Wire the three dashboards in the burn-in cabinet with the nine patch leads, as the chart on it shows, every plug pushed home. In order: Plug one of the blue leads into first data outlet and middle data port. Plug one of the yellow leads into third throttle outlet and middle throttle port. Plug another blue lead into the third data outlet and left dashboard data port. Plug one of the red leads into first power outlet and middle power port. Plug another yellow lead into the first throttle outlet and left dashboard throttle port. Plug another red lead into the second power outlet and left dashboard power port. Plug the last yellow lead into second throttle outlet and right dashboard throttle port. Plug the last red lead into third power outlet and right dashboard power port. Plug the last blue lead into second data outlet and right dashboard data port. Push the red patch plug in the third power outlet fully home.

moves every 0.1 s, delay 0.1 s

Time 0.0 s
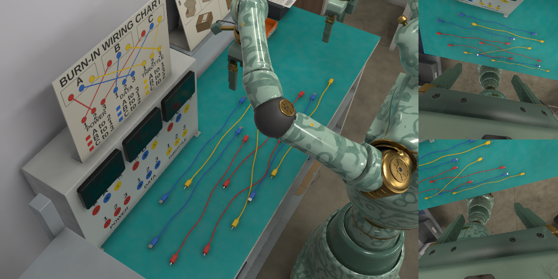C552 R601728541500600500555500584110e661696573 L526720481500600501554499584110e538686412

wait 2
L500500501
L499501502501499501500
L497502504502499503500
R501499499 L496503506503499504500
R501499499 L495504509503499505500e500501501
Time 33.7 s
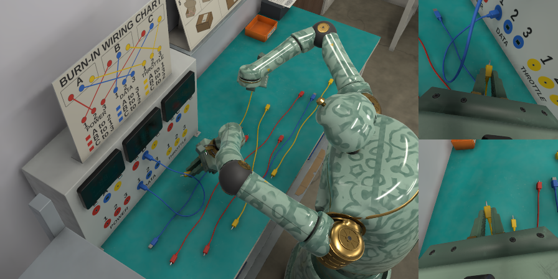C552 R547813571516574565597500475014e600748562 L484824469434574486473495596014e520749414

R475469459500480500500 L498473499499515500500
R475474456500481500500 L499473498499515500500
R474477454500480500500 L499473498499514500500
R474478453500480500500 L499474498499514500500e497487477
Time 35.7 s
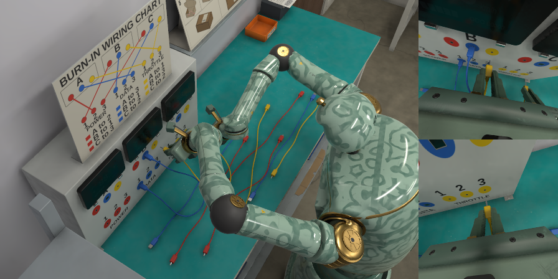C552 R492821505444574537555500583014e563756539 L468793470443574535553500585014e514737381

hold
R499501503 L500500501
hold
hold
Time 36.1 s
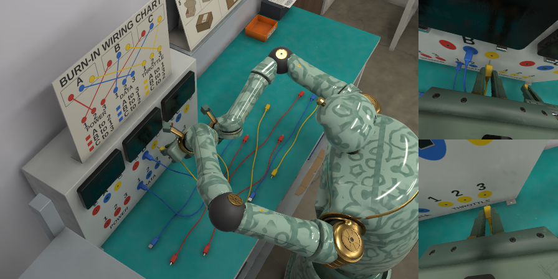C552 R488824508444574537555500583014e563758539 L466795471443574536553500585014e513739383

R497500502 L498499502
R494499504 L496499504
R493499504 L495500504
R495499503 L496500503
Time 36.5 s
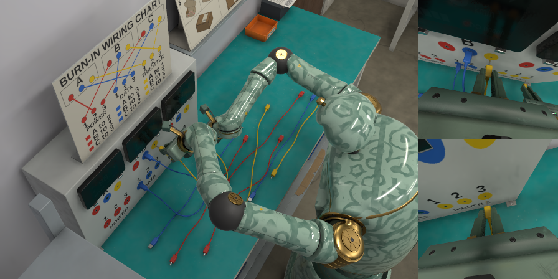C552 R487824509444574537555500583014e563759539 L465795472443574536553500585014e513739384

R497499502 L497499502
R497499502 L497499502
R495499504
R493500505
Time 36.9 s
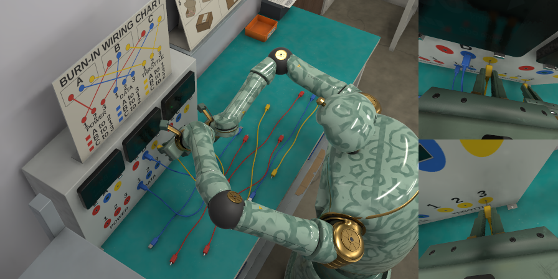C552 R485824510444574537555500583014e563759539 L463795473443574536553500585014e513740385

R492501506 L496500502
R491501507 L493500504
R489501508 L491501505
R488502509 L489501506
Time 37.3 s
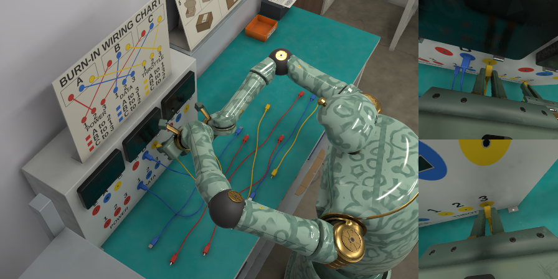C552 R483824511444575537555500583014e562760539 L462795474443574536553500585014e513741386

R490502507 L488501507
L486502508
R490502507 L489502507
hold
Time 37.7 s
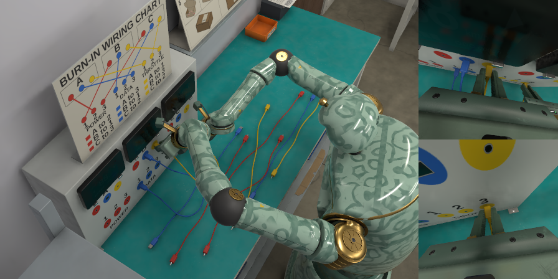C552 R482824512445575536555500583014e562760539 L461795475444575535553500585014e513742389

hold
R496502503 L495502503
R501502500501500501511 L500502499501500502511
R502502499 L501502499
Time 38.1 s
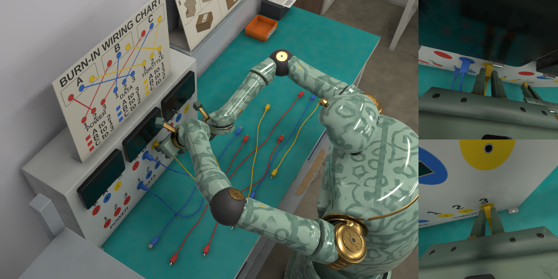C552 R482824512445575537555500583014e562760539 L461795475444575535553500585014e513742388

hold
hold
R502497499 L502498499
R504494497
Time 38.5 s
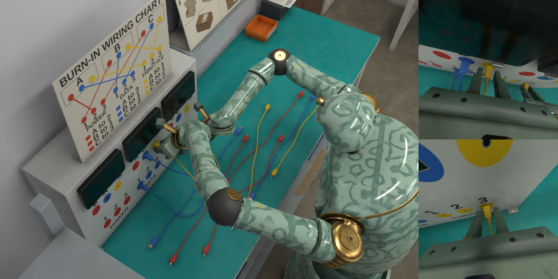C552 R483824512444574537555500583025e562760539 L461795475443574535553500585025e513741388

R509488495
R515480491500502500500
R521473490500504500500
R523470492500508500500
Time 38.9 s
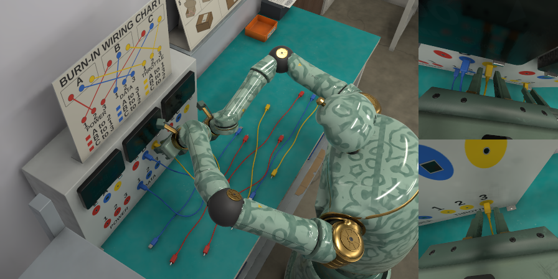C552 R486820510444574538556500583025e563756539 L461795475443574535553500585025e513741387

R524470496500513500500 L501499499
R523470499500517500500 L505495497
R522471501500519500500 L509489494
R523471503500520500500 L515481490500499500500
